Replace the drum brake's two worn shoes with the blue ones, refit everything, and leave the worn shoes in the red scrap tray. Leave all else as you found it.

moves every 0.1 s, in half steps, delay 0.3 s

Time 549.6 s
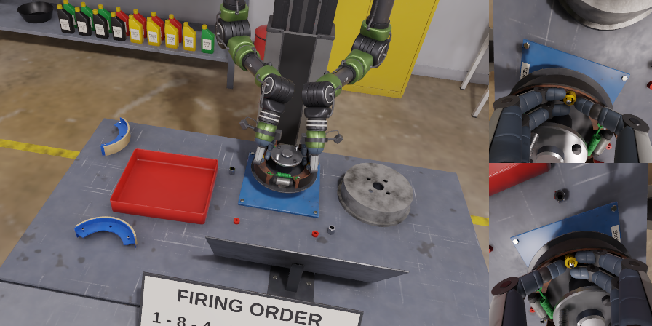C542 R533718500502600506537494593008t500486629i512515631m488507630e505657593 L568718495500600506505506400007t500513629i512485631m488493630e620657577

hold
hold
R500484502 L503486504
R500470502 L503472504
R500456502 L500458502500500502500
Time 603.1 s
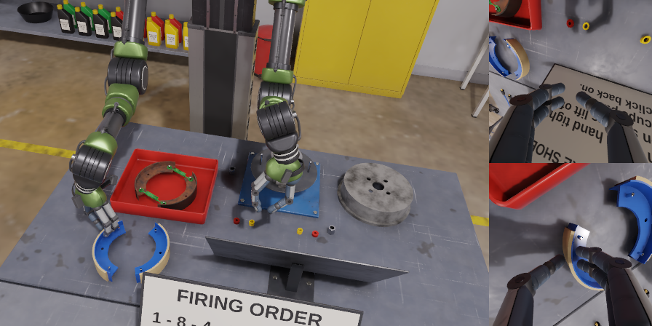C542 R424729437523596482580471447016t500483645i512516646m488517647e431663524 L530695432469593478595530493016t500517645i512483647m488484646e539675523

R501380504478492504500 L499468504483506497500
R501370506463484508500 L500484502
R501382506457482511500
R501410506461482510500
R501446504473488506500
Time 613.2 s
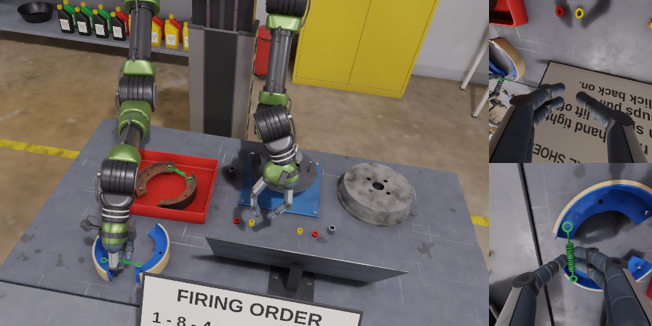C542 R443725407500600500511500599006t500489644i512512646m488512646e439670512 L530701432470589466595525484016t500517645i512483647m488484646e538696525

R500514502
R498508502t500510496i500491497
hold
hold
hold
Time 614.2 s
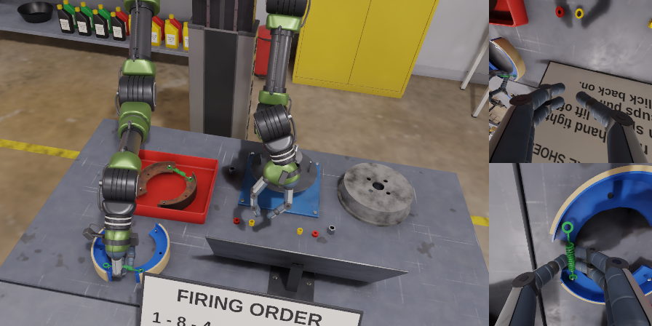C542 R443731407500600500506500600006t500489644i512512646m488512646e439670511 L530701432470589466595525484016t500517645i512483647m488484646e538696525

R500466502
R500452500
R498454502
R498466502
hold
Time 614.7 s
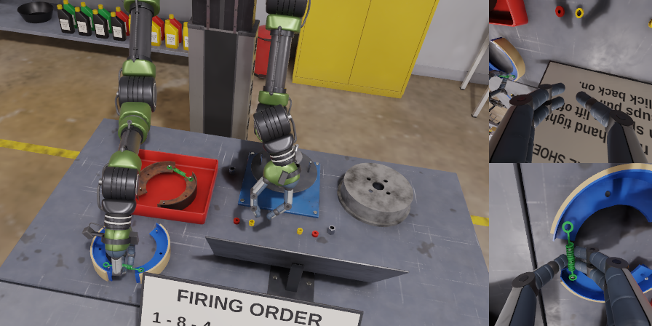C542 R443729407500600500506500600006t500489644i512512646m488512646e439670512 L530702432470589466595525484016t500517645i512483647m488484646e538697525

hold
hold
hold
hold
hold
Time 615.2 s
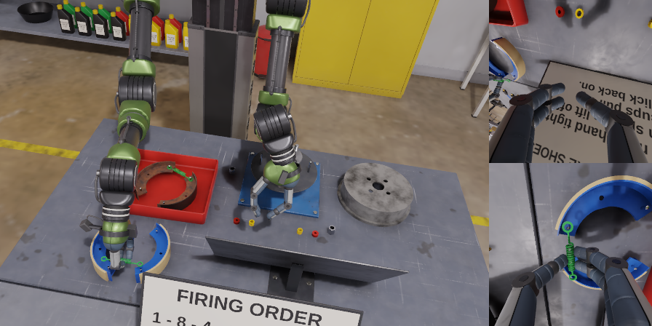C542 R443723407500600500506500600006t500489644i512512646m488512646e439670511 L530701432470589466595525484016t500517645i512483647m488484646e538696525

R497514505500504500500
R495530507500506500500
R495536507500506500500
R497532505
R499526504
R501520504
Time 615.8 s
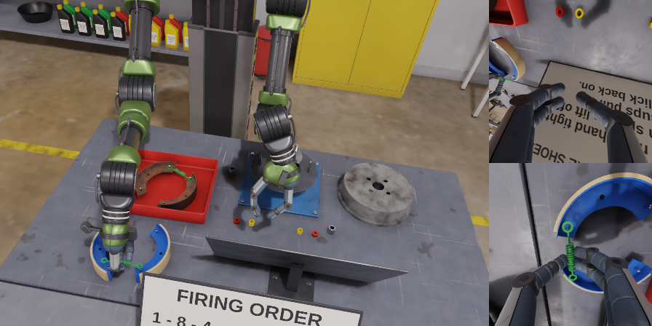C542 R443726407500600500509500600006t500489644i512512646m488512646e439670511 L530701432470589466595525484016t500517645i512483647m488484646e538696525

R501514504
hold
R498502502
hold
hold
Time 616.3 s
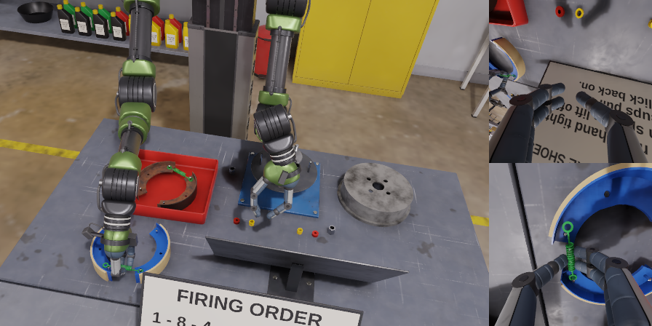C542 R443732407500600500510500600006t500489644i512512646m488512646e439670512 L530701432470589466595525484016t500517645i512483647m488484646e538696525

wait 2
Rt500505498i500495498m500495498
Rt500499500i500499500m500499500
Rt500498500i500502500m500502500
Rt500498500i500503500m500503500
Rt500497500i500504500m500504500
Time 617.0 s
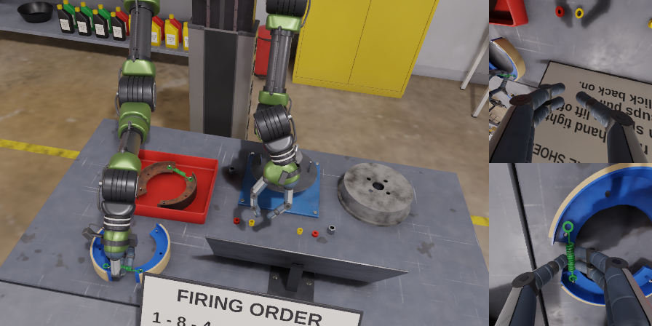C542 R443732407501600500510500600007t500489644i512513646m488512646e439670512 L530701432470589466595525484016t500517645i512483647m488484646e538696525

Rt500497500
Rt500496500
Ri500502500m500502500
R501488504t500497501
R501474504
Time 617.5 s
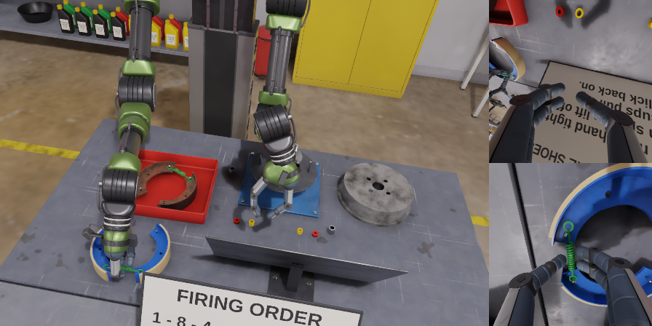C542 R443732407500600500510500600015t500485645i512517647m488516646e439670512 L530701432470589466595525484016t500517645i512483647m488484646e538696525

R505456515500502500500t500497501i500502500m500502501
R510440539500506500500t500498500
R520438576500512500500m500502500
R530444611500518500500m500501500
R538462636500520500500
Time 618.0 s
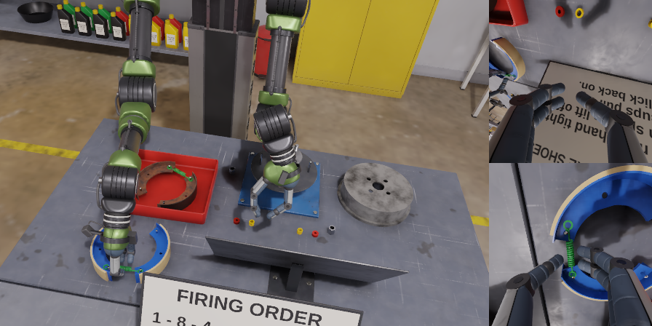C542 R443728408500600500510500600021t500481646i512519647m488518646e439671512 L530701432470589466595525484016t500517645i512483647m488484646e538696525

R542480649500522500500
R543492653502524500500
R543498655502524500500
R545500655502524500500
R545500655502524500500
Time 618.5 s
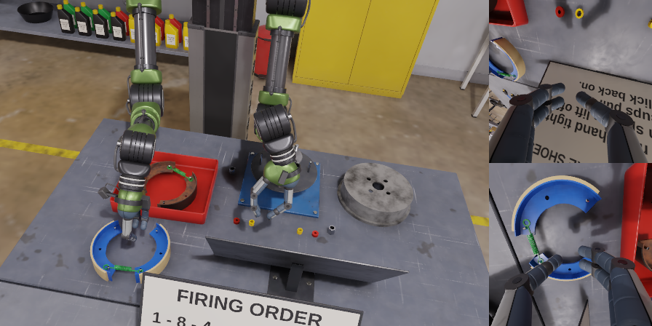C542 R449718430500600499521501598024t500479645i512520647m488520647e442688530 L530701432470589466595525484016t500517645i512483647m488484646e538696525

R545500655502524500500
R543500655502524500500
R543500653504524499500
R542500649504524499500
R537500630502522500500
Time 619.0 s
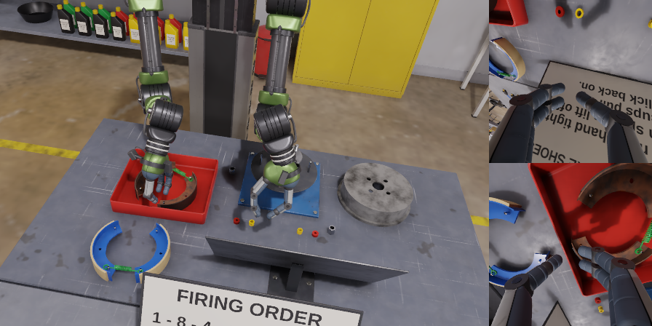C542 R459718462501600499538501592024t500479645i512520647m488520647e444701554 L530701432470589466595525484016t500517645i512483647m488484646e538696525

R529500603502516502500
R519500570502510502500
R510502539502506500500
R505500517
hold
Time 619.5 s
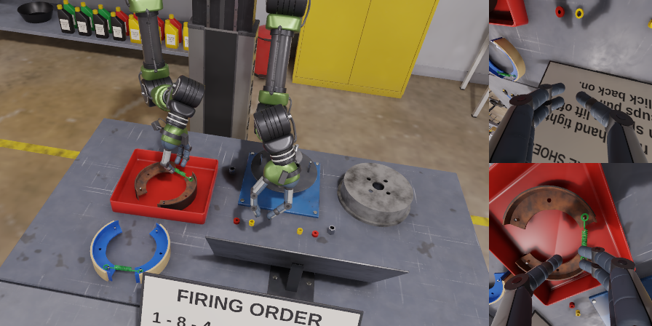C542 R467718492501600499553501585024t500479645i512520647m488520647e442706573 L530701432470589466595525484016t500517645i512483647m488484646e538696525

R501500504
hold
hold
hold
R500520502500502500500
R500542502500504500500
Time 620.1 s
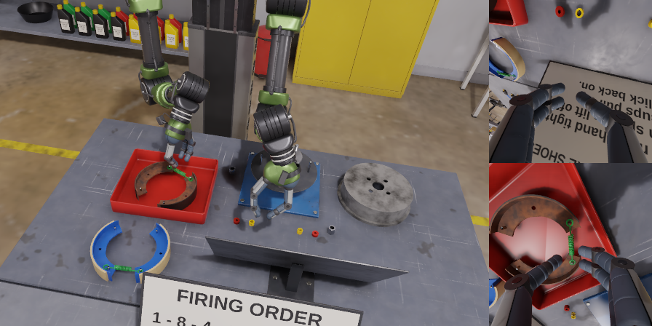C542 R469718496501600500555500584024t500479645i512520647m488520647e441707575 L530701432470589466595525484016t500517645i512483647m488484646e538696525

R500554502
R500552502
R500544502
R498536502
R498522502
hold
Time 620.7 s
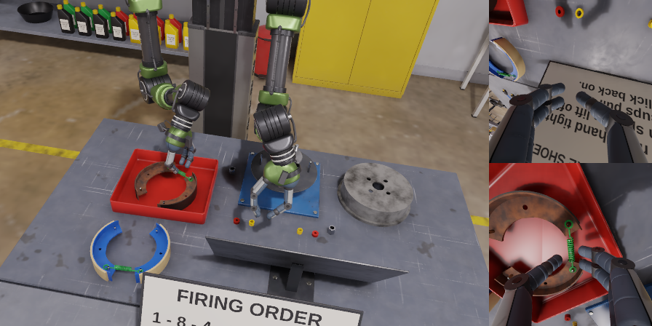C542 R469725496500600500556500583024t500479645i512520647m488520647e439707578 L530701432470589466595525484016t500517645i512483647m488484646e538696525

R500502502
R500500502t500504500i500496500m500496500
Rt500505500i500495500m500495500
Rt500505500i500495500m500495500
Rt500505500i500495500m500495500
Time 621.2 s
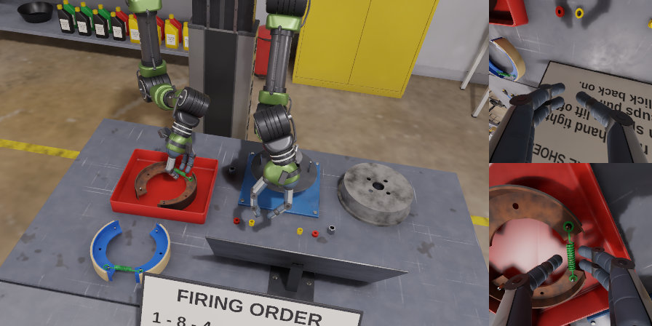C542 R469731496501600500556500583024t500479645i512520647m488520647e438707580 L530701432470589466595525484016t500517645i512483647m488484646e538696525

Rt500505500i500495500m500495500
Rt500505500i500495500m500495500
Rt500501500i500494500m500494500
Rt500504498i500496498m500496498
Rt500509496i500494497m500493497
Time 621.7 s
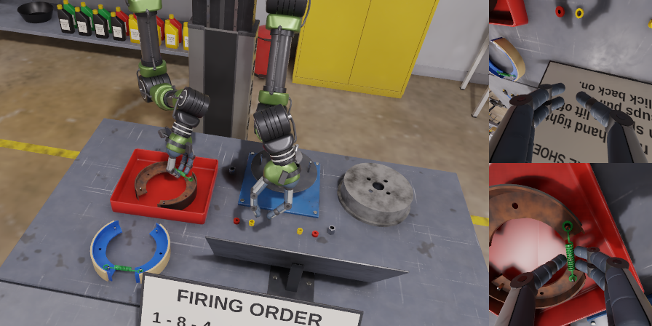C542 R469731496501600500556500583011t500486645i512514647m488514647e438707580 L530701432470589466595525484016t500517645i512483647m488484646e538696525

Rt500514493i500491495m500491495
Rt500513494
Ri500490496m500490496
hold
hold
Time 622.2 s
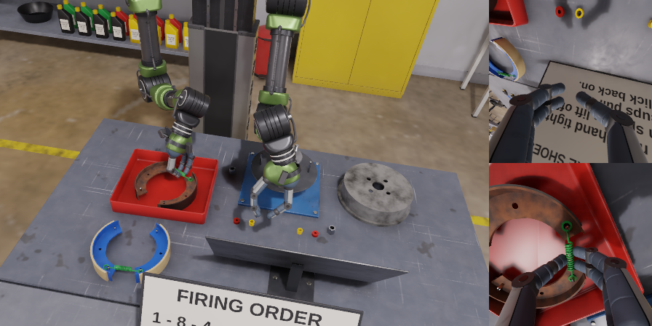C542 R469731496501600500556500583007t500488645i512511646m488511647e438707580 L530701432470589466595525484016t500517645i512483647m488484646e538696525

R500488502
R498476502
R500466502
R498462498
R491456483500496500500
R483450460500490500500
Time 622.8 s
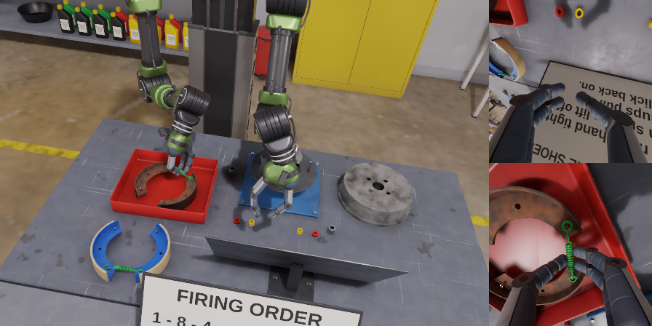C542 R469729496501600500556500583006t500488644i512512646m488512647e438707580 L530701432470589466595525484016t500517645i512483647m488484646e538696525

R469454424500480500500
R456466392500474500500
R444480369500468500500
R441490360498464500500
R438496356498462500500
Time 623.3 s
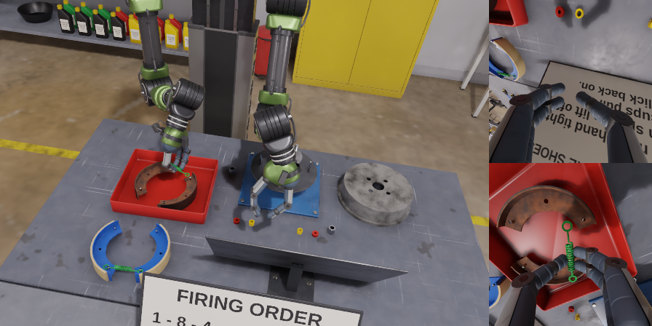C542 R466720488501600500550499586006t500488644i512512646m488512647e441706573 L530701432470589465595525484016t500517645i512483647m488484646e538696525

R440500358498462500500
R441506362498464500500
R445514371498468500500
R455522398498474500500
R470526428496482499500
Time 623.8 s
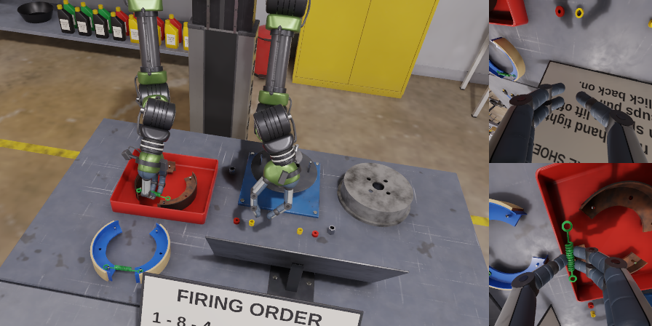C542 R455718461500600501528499596006t500488644i512512646m488512647e442701552 L530701432470589466595525484016t500517645i512483647m488484646e538696525

R483520460496488499500
R493512483
hold
hold
hold
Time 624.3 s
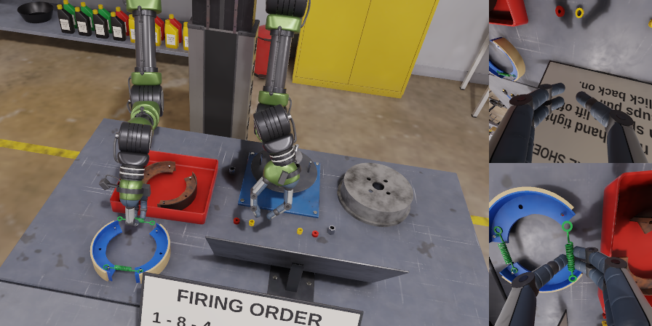C542 R446722440501600501511499599006t500488644i512512646m488512647e439694539 L530702432470589466595525484016t500517645i512483647m488484646e538696525

hold
hold
R490506502499500492500
R482514499499502484500
R473520498498502478500
R475518498498502478500
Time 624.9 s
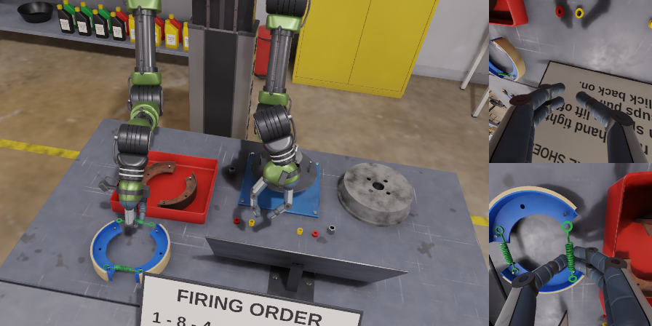C542 R446723439501600500510500600006t500488644i512512646m488512647e439694539 L530701432470589466595525484016t500517645i512483647m488484646e538696525

R482512499
R490506500499500492500
hold
hold
Rt500511496m500489495
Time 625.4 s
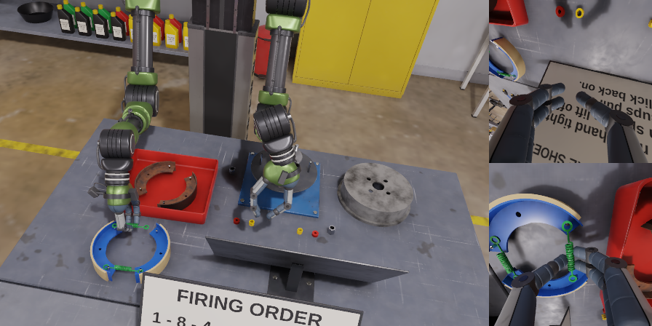C542 R442727438514599499511499599006t500488644i512512646m488512647e435695540 L530701432470589466595525484016t500517645i512483647m488484646e538696525

hold
hold
R499504504
R499510504500502500500
R501514504
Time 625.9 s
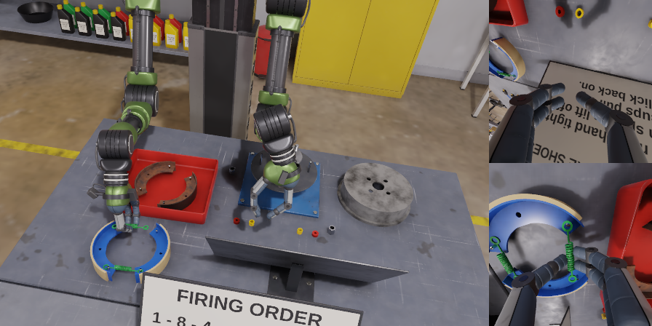C542 R441727438515599499510500599006t500488645i512511646m488511646e435695540 L530701432470589466595525484016t500517645i512483647m488484646e538696525

R501514504
R505510503
R509506505500502500500
R513502506
R513500506500504500500
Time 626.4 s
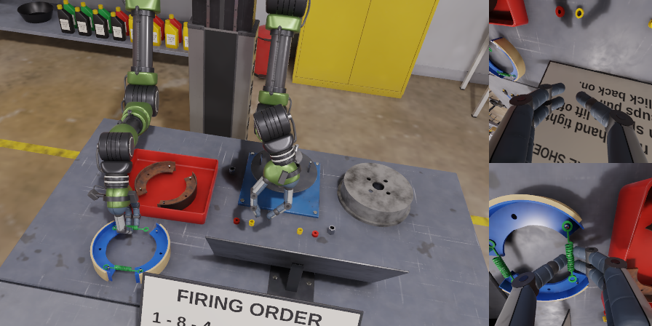C542 R441729438515599499511499599006t500488645i512511646m488511646e435695540 L530701432470589466595525484016t500517645i512483647m488484646e538696525

R513498506
R513498506500504500500
R513498508
R513498508
R513498506500502500500
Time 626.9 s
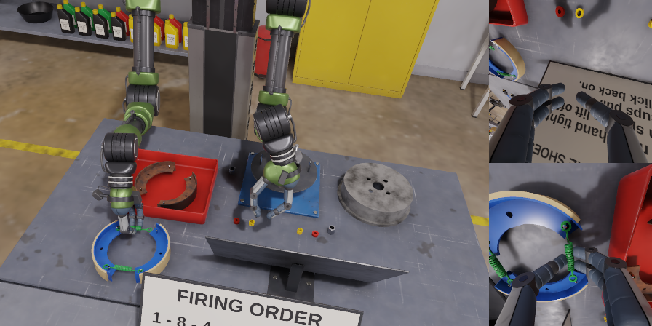C542 R444730439514599499513499599006t500488645i512511646m488511646e436696541 L530701432470589466595525484016t500517645i512483647m488484646e538696525

R513498506500504498500
R513498506
R511498506500504500500
R509498505
hold
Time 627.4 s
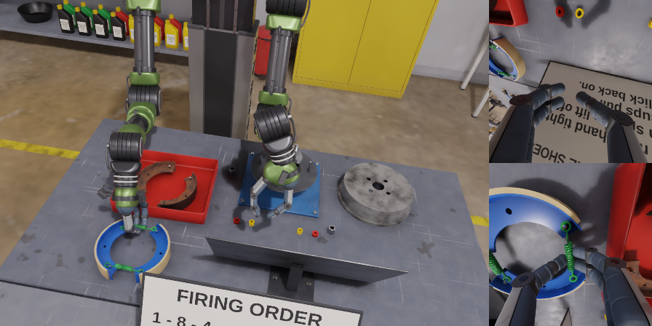C542 R447730440515599498515499599006t500488645i512511646m488511646e437696542 L530701432470589466595525484016t500517645i512483647m488484646e538696525

hold
hold
hold
R500500502501500504500
R502502502502502510500
R502504502502502514500
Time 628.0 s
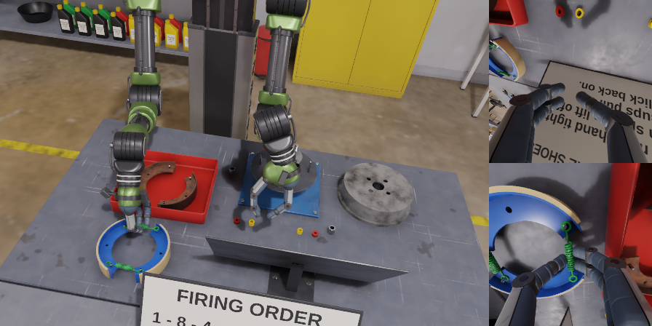C542 R448730440515599498516499599006t500488645i512511646m488511646e437696542 L530701432470589466595525484016t500517645i512483647m488484646e538696525

R503506504502502514500
R503506504502502514500
R503506504502502514500
R502504502502502510500
hold
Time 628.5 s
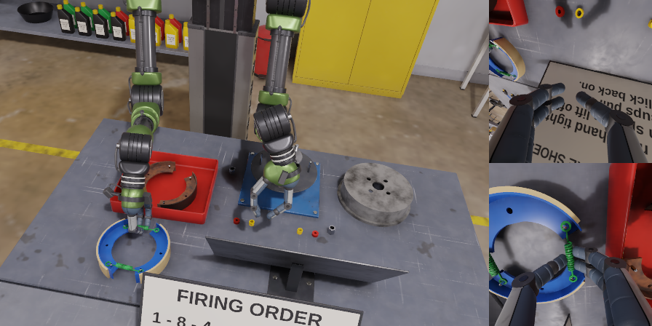C542 R448731440507600500517499598006t500488645i512511646m488511646e439696542 L530701432470589466595525484016t500517645i512483647m488484646e538696525

hold
hold
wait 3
Rt500506498i500495498m500495498
Rt500501500i500499500m500499500
Rt500499500i500502500m500501500
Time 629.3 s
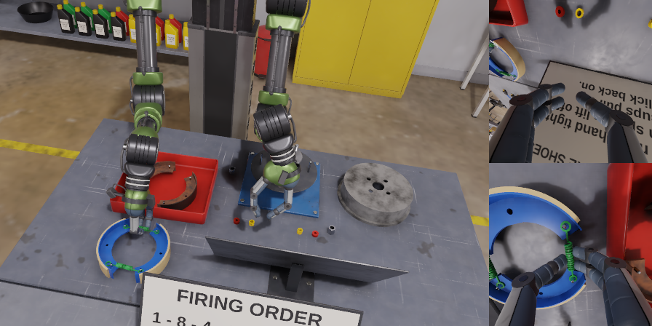C542 R449732440502600500518499598006t500488645i512511646m488511646e440696541 L530701432470589466595525484016t500517645i512483647m488484646e538696525

Rt500497500i500503500m500503500
Rt500496500i500504500m500504500
Rt500495500i500505500m500505500
hold
Ri500503500
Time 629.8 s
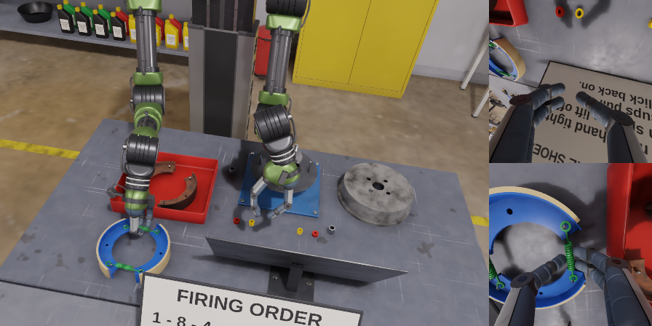C542 R449732440502600500518499598011t500485646i512513646m488514647e440696541 L530701432470589466595525484016t500517645i512483647m488484646e538696525

hold
hold
R498490502
R498474502
R499452494t500498500i500502500m500502500
R497428482
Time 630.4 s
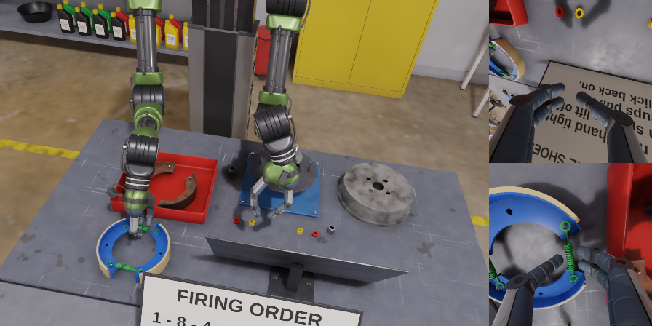C542 R449732440502600500518499598020t500481646i512518647m488518647e440696541 L530701432470589466595525484016t500517645i512483647m488484646e538696525

R494426450500502502500
R487440407
R484468375500504502500
R482490363
R485508381498504500500
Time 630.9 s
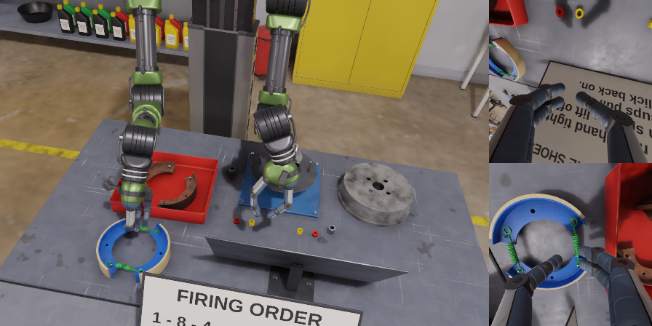C542 R448722437502600500519499598024t500479646i512520647m488520647e441693536 L530701432470589465595525484016t500517645i512483647m488484646e538696525

R488522413
R492526449
R494518477498502500500
R497508492
hold
